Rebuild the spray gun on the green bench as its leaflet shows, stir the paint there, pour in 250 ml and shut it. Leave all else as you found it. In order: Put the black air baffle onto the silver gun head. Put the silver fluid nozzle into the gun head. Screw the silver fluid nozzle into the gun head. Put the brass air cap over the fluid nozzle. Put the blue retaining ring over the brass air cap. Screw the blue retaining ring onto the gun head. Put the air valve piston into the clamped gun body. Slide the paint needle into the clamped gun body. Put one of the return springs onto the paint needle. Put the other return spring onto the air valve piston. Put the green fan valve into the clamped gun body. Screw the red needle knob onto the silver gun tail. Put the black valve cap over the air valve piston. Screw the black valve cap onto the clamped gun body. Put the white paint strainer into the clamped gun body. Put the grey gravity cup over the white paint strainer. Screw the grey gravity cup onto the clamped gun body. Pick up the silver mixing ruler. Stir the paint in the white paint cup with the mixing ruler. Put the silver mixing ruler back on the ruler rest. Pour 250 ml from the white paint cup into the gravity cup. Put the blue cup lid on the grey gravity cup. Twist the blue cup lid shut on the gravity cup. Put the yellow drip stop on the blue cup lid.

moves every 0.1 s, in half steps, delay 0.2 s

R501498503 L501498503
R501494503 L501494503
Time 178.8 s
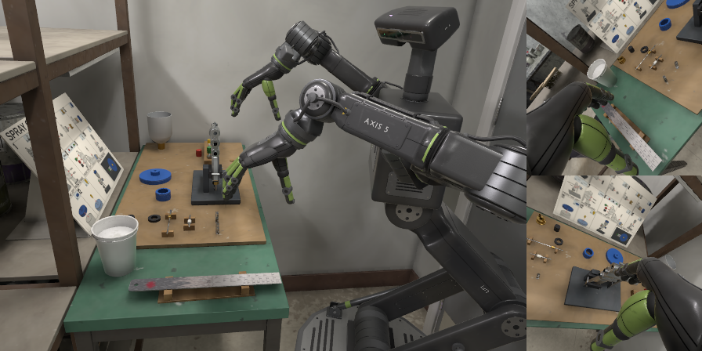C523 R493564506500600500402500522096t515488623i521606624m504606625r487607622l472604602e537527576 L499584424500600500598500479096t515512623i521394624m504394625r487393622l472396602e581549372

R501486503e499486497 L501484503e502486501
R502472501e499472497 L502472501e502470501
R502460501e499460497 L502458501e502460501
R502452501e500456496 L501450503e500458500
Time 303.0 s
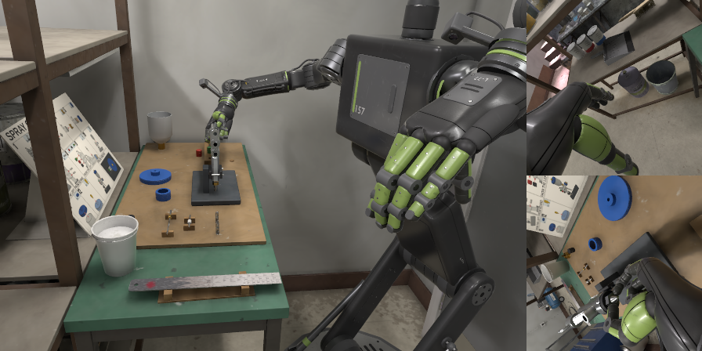C523 R462589540513502401454588496006t516532607i519561608m506545563r490543556l478542551e543550590 L541545346500600500592500539096t515512623i521394624m504394625r487393622l472396602e638511351

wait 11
Rt508521487
hold
hold
hold
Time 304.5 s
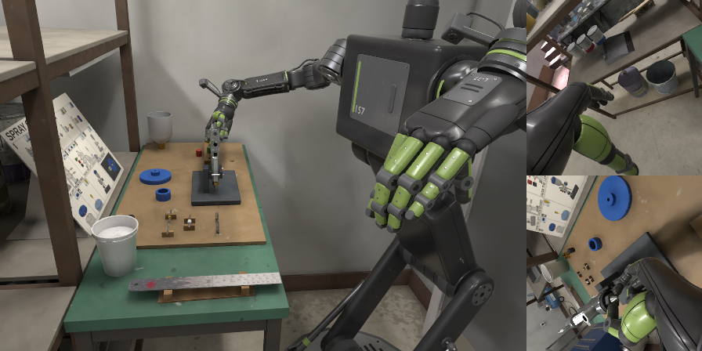C523 R462589540513502401454588495006t517532607i519561608m506545563r490543556l478542551e543550590 L541545346500600500592500539096t515512623i521394624m504394625r487393622l472396602e638511351

R498498499
hold
hold
hold
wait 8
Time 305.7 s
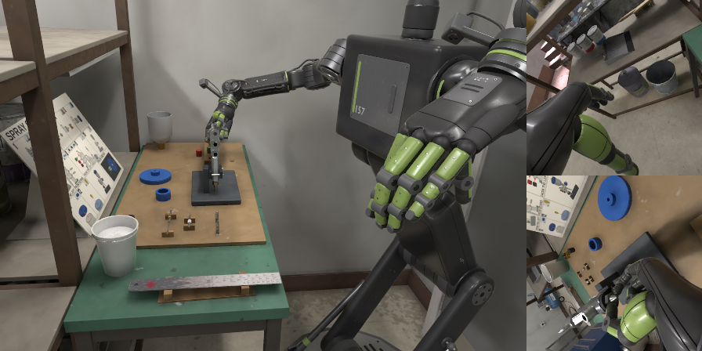C523 R462589540513502401454588495006t518532607i519561608m506545563r490543556l478542551e543550590 L541545346500600500592500539096t515512623i521394624m504394625r487393622l472396602e638511351

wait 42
Rt505520490i503481488
Rt502510496i501490495
Rt500499500i499500500
Rt500497500i500502500
Rt500495501i500505500
Rt500494500i500507499m500499503r500498502l500499502
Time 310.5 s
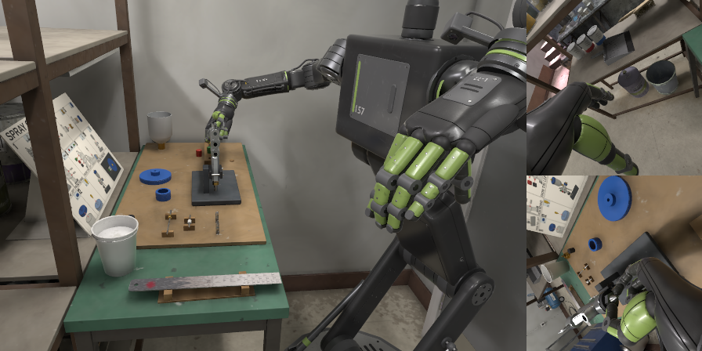C523 R462589540513502401454589495007t518531607i518562608m506545563r490543556l478542551e543550590 L541545346500600500592500539096t515512623i521394624m504394625r487393622l472396602e638511351

Rt499497499i499505499m500500506r500499503l500499503
Ri499502500m500500506r500498507l501498506
Rm500500506l501499503
R498500499499500506500i500499500m500499505
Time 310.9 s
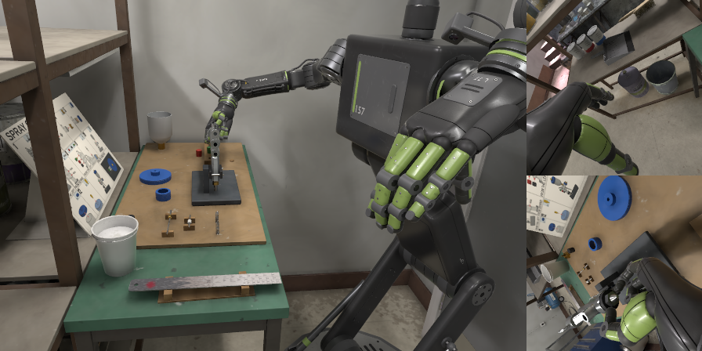C523 R462589540513502401454589496015t517526606i518568608m506544567r490541558l478541553e543550590 L541545346500600500592500539096t515512623i521394624m504394625r487393622l472396602e638511351

R499500497497498519500r500500502l500500502
R499500497494498526500m500500502r500500502
R498498499493498528500r500500502
R498498499496498527500r500500502l500500502
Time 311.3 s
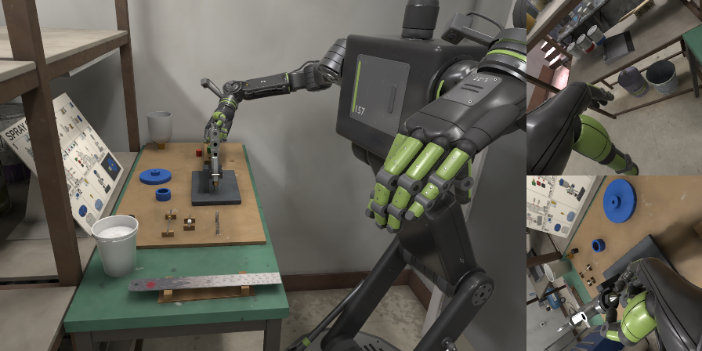C523 R462589540514501401446584494014t517526606i517568608m506543573r490540563l478540557e544552589 L541545346500600500592500539096t515512623i521394624m504394625r487393622l472396602e638511351

R498498499496498527500m500500501
R498500499496498527500
R498500499495498529500
R498500499495498520500l501499501
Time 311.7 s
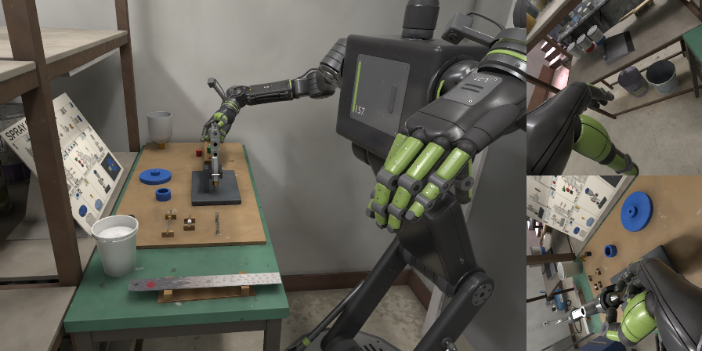C523 R462589540515500401431571489014t517526606i517568608m506543574r490540566l478540559e547557588 L541545346500600500592500539096t515512623i521394624m504394625r487393622l472396602e638511351

hold
R498498499499500502500
hold
Rt500501500i500499500
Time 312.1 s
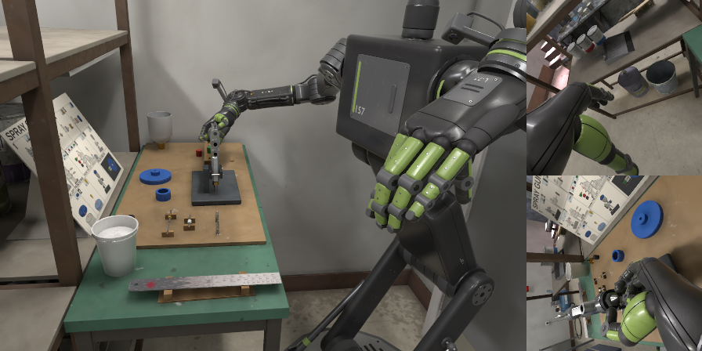C523 R462589540516499401423562487014t517526606i517568608m506543574r490540566l479539560e548562586 L541545346500600500592500539096t515512623i521394624m504394625r487393622l472396602e638511351

Rt500505500i500495500
hold
Ri500495500
Rt500499500i500499500
Rt500499499i500498498m500500499r500500499l500500499
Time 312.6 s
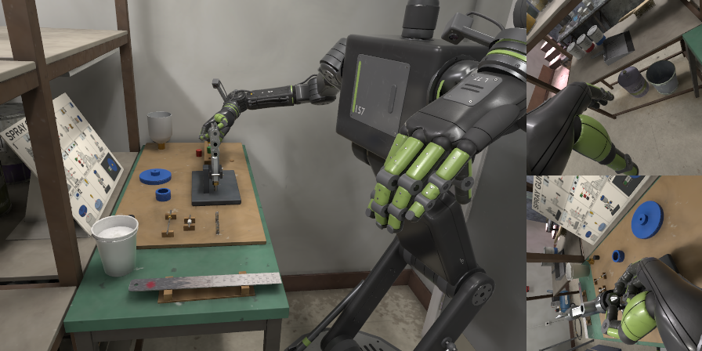C523 R462589540516499401423562487009t517530606i518564608m506543574r490540566l479539560e548562586 L541545346500600500592500539096t515512623i521394624m504394625r487393622l472396602e638511351

Rt501502499i501496498m500500497r500500497l500500497
Rl501500497
Rt501503499i501496499m500500497r500500497
Rt500503499i501495499m500500497r500500497l501501497
Rm500500497
Rt500503499i501494498m500500497r500500497l500500498
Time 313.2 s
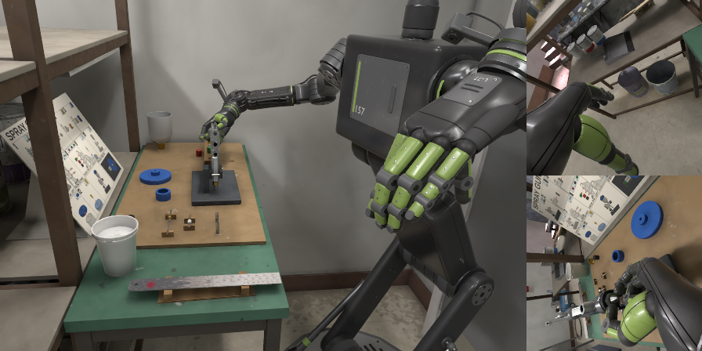C523 R462590540516499401423562487008t518530606i518563608m507544571r490540563l479539557e548562586 L541545346500600500592500539096t515512623i521394624m504394625r487393622l472396602e638511351

Rm500500497r500501497l500500498
Rm500500497l500500498
Rm500500497r500501498l500501498
hold
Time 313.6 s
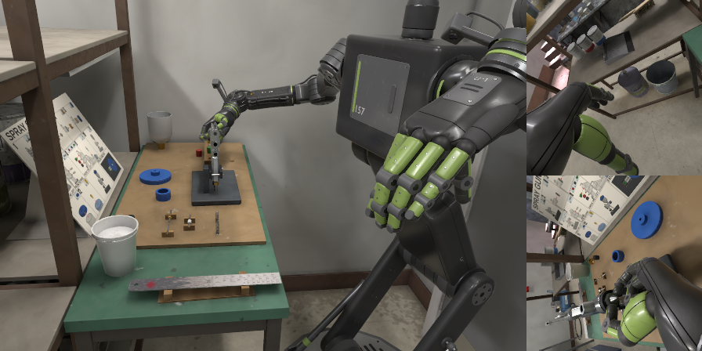C523 R462590540516499401423562487007t518531606i518562608m507544567r490540559l479540553e548562586 L541545346500600500592500539096t515512623i521394624m504394625r487393622l472396602e638511351

Rm500501498r500501498l500501499
hold
hold
Rm500501499r499501499l500501499
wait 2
Rt501504498i501496498m500500501r500500501l500500501
Rt500500499i500502500m500499502r500499502l500499502
Rt500497500i500505500m500499503
Rt497497500i503504500m500500503r500499502l501499502
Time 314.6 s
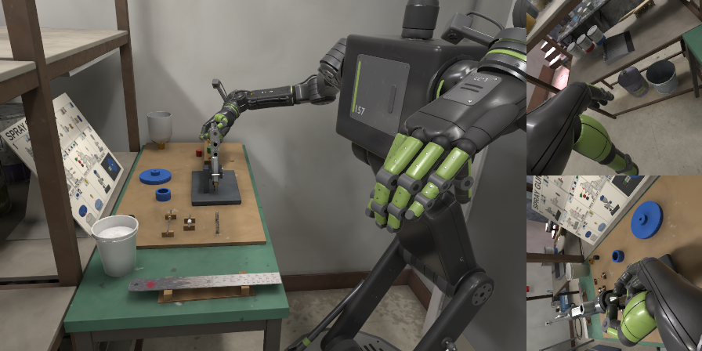C523 R462590540516499401423562487008t518531606i518563608m507545563r490542556l478542551e548562586 L541545346500600500592500539096t515512623i521394624m504394625r487393622l472396602e638511351

Rt492499501i508501500r500500502
Rt489502500i511497500m500500502r500500502l501500502
Rt489503500i509495500r500500502
Rt495504500i504494500m500500502
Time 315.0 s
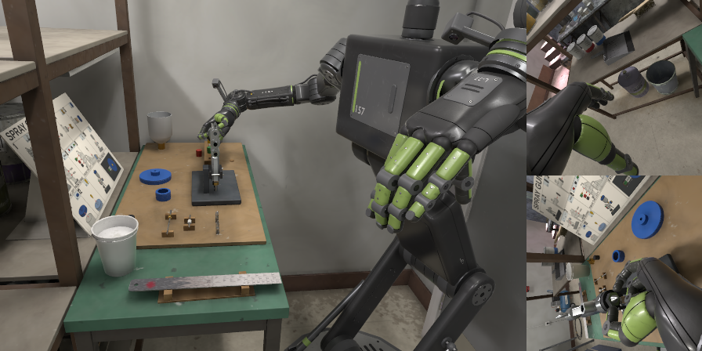C523 R462589540516499401423562487012t514528606i522567608m507545566r490541559l478540553e548562586 L541545346500600500592500539096t515512623i521394624m504394625r487393622l472396602e638511351

Rt501506500i498493499l500500501
Rt505508499i495492498r500500501
Rt506506499
Ri497496498
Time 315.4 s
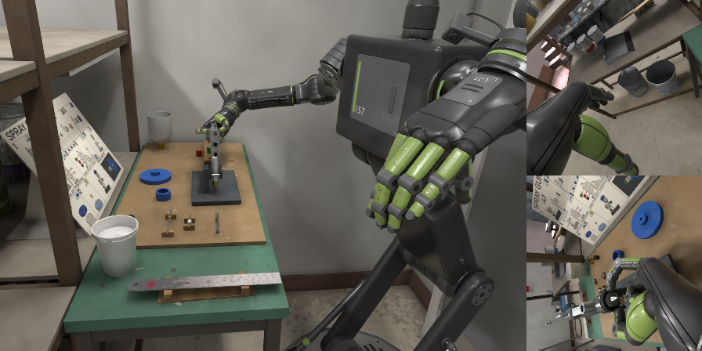C523 R462589540516499401423562487004t505533606i530560608m507545569r490541561l478541555e548562586 L541545346500600500592500539096t515512623i521394624m504394625r487393622l472396602e638511351

Rt505503498i496496497m500500501
Rt506502498i496497497
Rt507502498i495497497
Rt508502498i495496497r500500501
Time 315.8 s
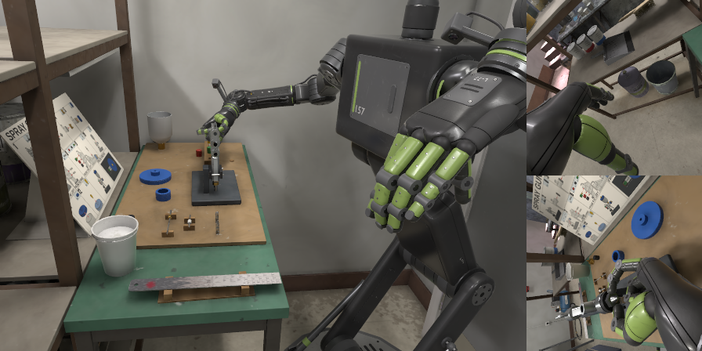C523 R461589540516499401423562487001t508536606i527559609m506545569r490541561l478541556e548562586 L541545346500600500592500539096t515512623i521394624m504394625r487393622l472396602e638511351

Rt509502498i495496498l501500501
Rt509503497i495494497
Rt509503497i497494497
Rt506503498
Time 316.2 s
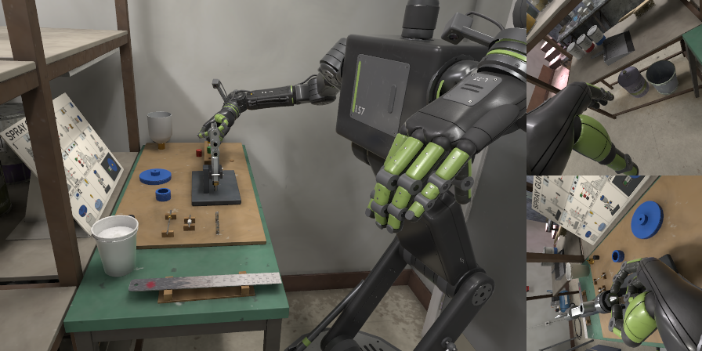C523 R462590540516499401423562487004t511534606i522562609m506545570r490541562l478540556e548562586 L541545346500600500592500539096t515512623i521394624m504394625r487393622l472396602e638511351

Rt505500499i500498499
Rt504497500i499503500
Rt504495500i499505500
hold
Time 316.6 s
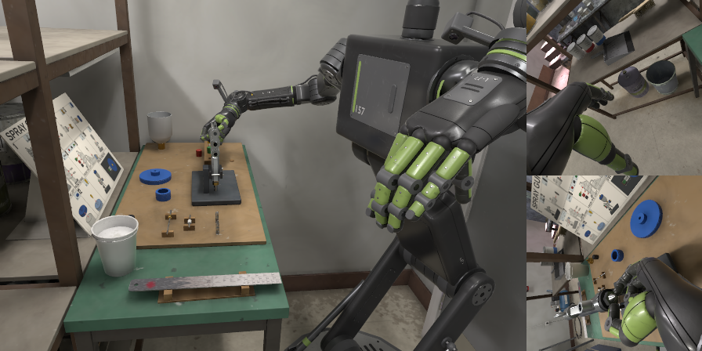C523 R462590540516499401423562487005t515533606i518562608m507545570r490541562l479540556e548562586 L541545346500600500592500539096t515512623i521394624m504394625r487393622l472396602e638511351

Rt500498500
Ri501501500
Rt499500500
Ri499500500
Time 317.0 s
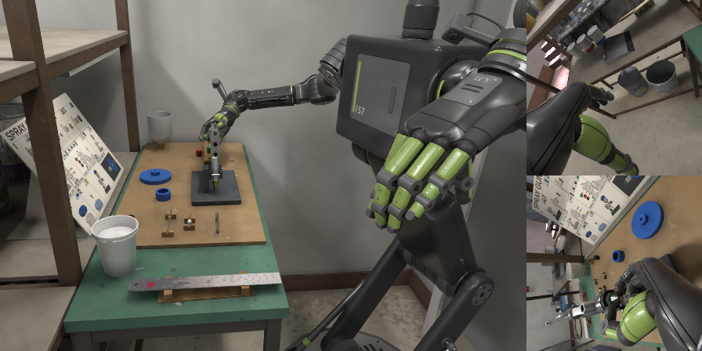C523 R461589540516499401423562487012t519528606i517567608m507545570r490541562l479540556e548562586 L541545346500600500592500539096t515512623i521394624m504394625r487393622l472396602e638511351

Rt499498500i499500499m500499503r500500502l500499501
Rm500499504r500499503l500499503
Rt499497500i500502499m500499504r500499503l500499503
hold
Ri500502500
R499498506
R496498518
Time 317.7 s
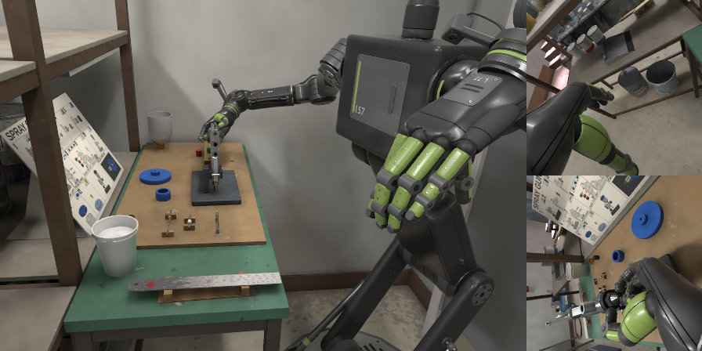C523 R462589540516499401423562487016t517525606i517569607m507544574r490540566l479539559e548562586 L541545346500600500592500539096t515512623i521394624m504394625r487393622l472396602e638511351

R494498530e489502499
R491498536e487502498
R494500526
R497500510
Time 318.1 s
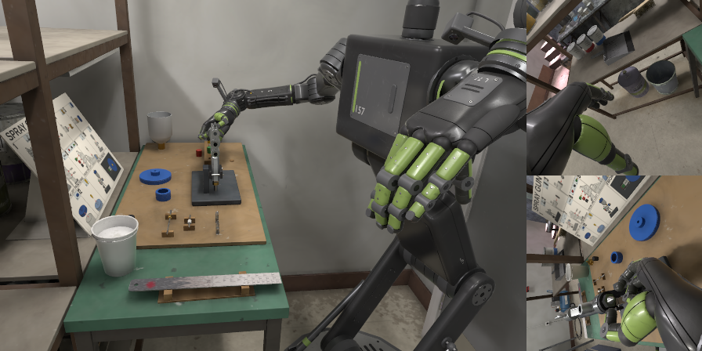C523 R461589544516499401423562487017t517525606i517569607m506543574r490540566l479539560e547562586 L541545346500600500592500539096t515512623i521394624m504394625r487393622l472396602e638511351

hold
R501498498
hold
Rt500498503i499502504
Rt501492511i498511513
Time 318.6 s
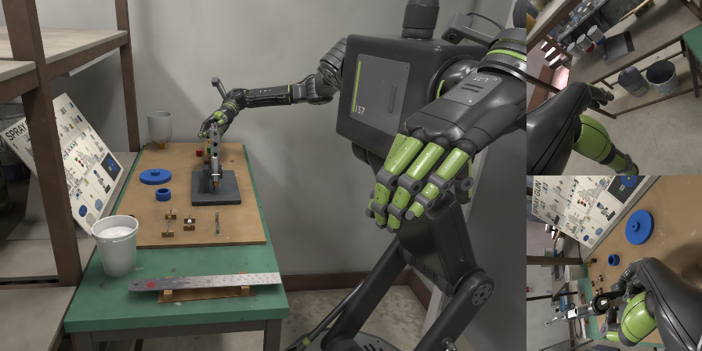C523 R460589547516499401423562487017t517525606i517569607m506543574r490540566l479539560e545562586 L541545346500600500592500539096t515512623i521394624m504394625r487393622l472396602e638511351

Rt501479517i498524516
Rt500470514i499530511
Rt500472505i500519503
Rt498484499i501510498
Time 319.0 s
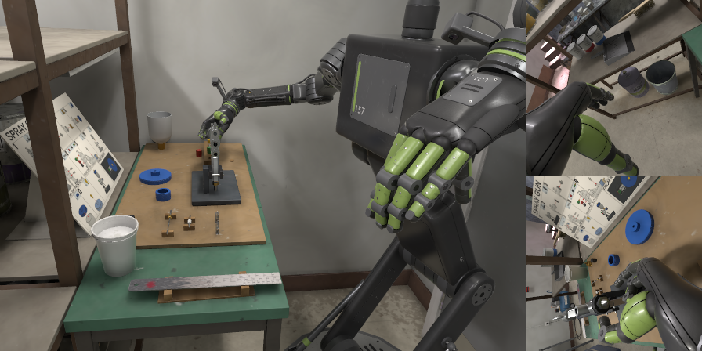C523 R460589547516499401423562487041t518510621i515589624m506543574r490540566l479539560e546562586 L541545346500600500592500539096t515512623i521394624m504394625r487393622l472396602e638511351

Rt498494498
hold
Rt499499500
hold
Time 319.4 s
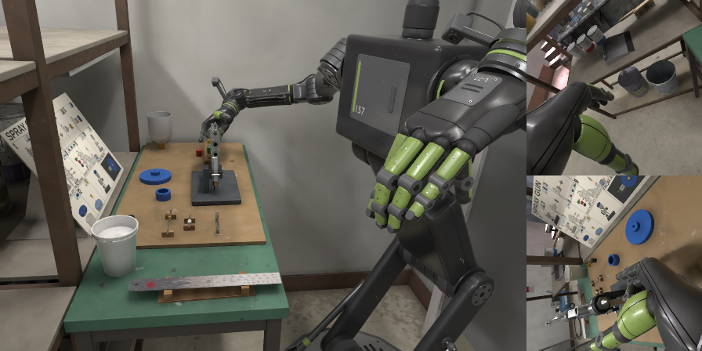C523 R460589547516499401423562487068t516489623i515601625m506543574r490540566l479539560e546562586 L541545346500600500592500539096t515512623i521394624m504394625r487393622l472396602e638511351

hold
hold
R492488498512502504500t500502501i500499500
R484474496521502506500t500512501i500489500
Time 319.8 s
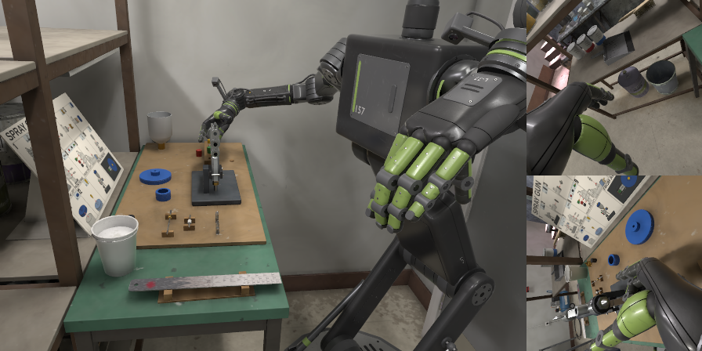C523 R460589547516499401423562487070t515487623i515601625m506543574r490540566l479539560e546562586 L541545346500600500592500539096t515512623i521394624m504394625r487393622l472396602e638511351

R474452489532502511500t500511501
R461430479541502516500t500513500i500493499
R454414457549496522500t500512500i500491499e468446515
R450410435552488526500t500513500i500488500e448446510
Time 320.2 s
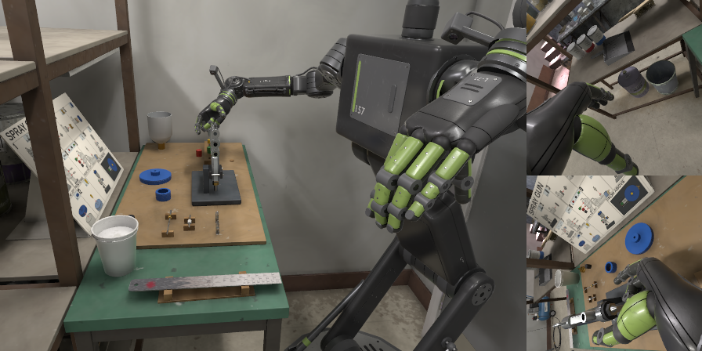C523 R456583546514518403419558499053t515499624i515590626m506544574r490540566l479539560e546557588 L541545346500600500592500539096t515512623i521394624m504394625r487393622l472396602e638511351

R450424413550482529500t500513500i500488500e431444504
R451444396549476531500t500510500i500495500e421442497
R456472382546470529500t500503500i500497500
R459496375541468529500t500502500
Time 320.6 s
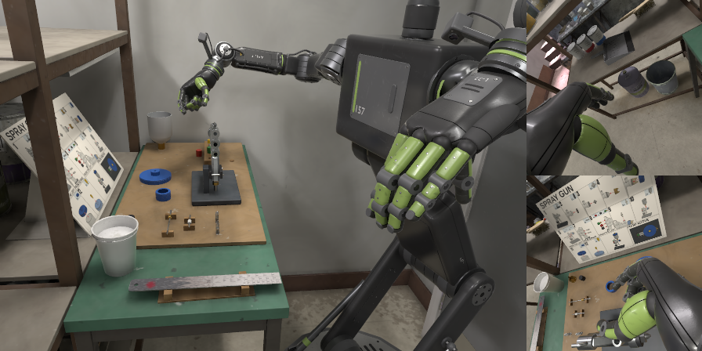C523 R447569535515551415410542509034t515512624i515579625m506544574r490540566l479539560e536545590 L541545346500600500592500539096t515512623i521394624m504394625r487393622l472396602e638511351

R464520375536466527500i500496500
R467534377533466523500t501513498i501485497m500500498r500500498l500500498
R469546382531468522500t500504499i500495499m499500500r500501500l501500500
R469556387530468521500t499498500i499505500r500500501
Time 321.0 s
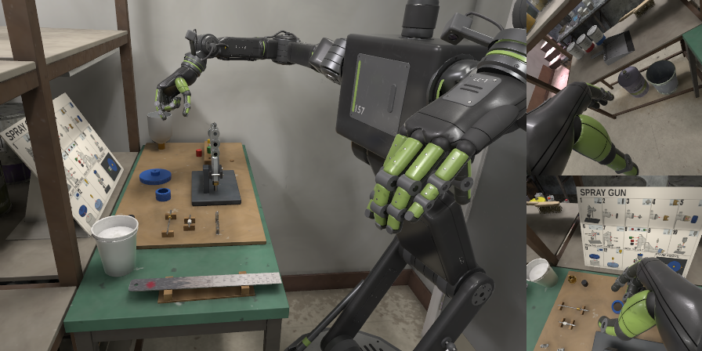C523 R437569506519580443402518494026t515518624i515574625m506544574r490540566l479539560e515530585 L541546346500600500592500539096t515512623i521394624m504394625r487393622l472396602e638510351

R469564391528468520500t499494501m500500501l500500501
R467568395526468520500e408474401
R467574399523468520500e418484395
R468576402523468520500
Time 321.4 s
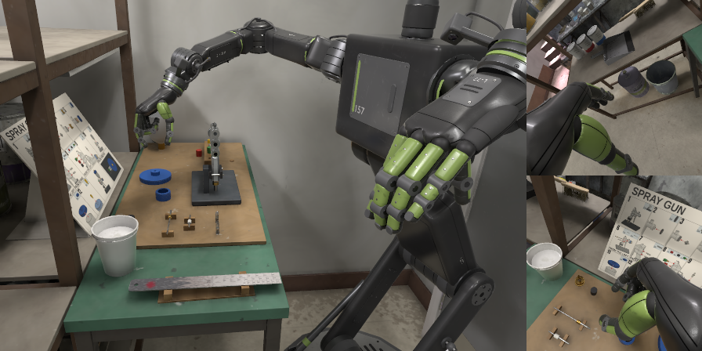C523 R431579485517592464404508475024t515519624i515574625m506543574r490540566l479539559e493520569 L541546346500600500592500539096t515512623i521394624m504394625r487393622l472396602e638510351

R469580409524468519500
R469578418524468519500
R472568435521472517500
R477556451516478512500
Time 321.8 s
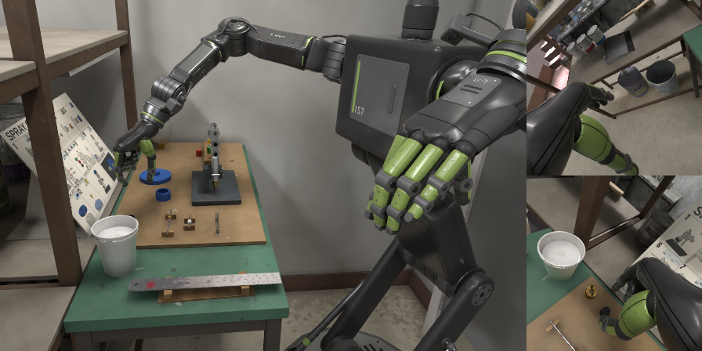C523 R423598462509599487414501449026t515518624i515575625m506543574r490540566l478539560e477519544 L541546346500600500592500539096t515512623i521394624m504394625r487393622l472396602e638511351

R481542471511484510500
R483530485507488508500
R488514496504494504500
hold
